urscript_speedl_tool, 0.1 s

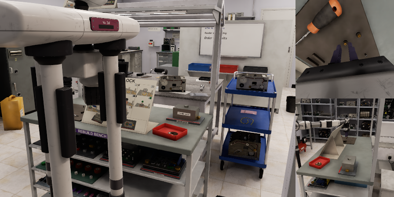R -534 466 1626, 0 100 1, -72 0 69, 22. Base. Camera 514, 0 25 97, 100 -1 0

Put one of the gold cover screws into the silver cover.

speedl(in_tool([-0.001, 0.004, 0.042, 0.00, 0.00, 0.00]), a=5)
rq_move(204)
set_base([0.000, 0.000, 0.00])
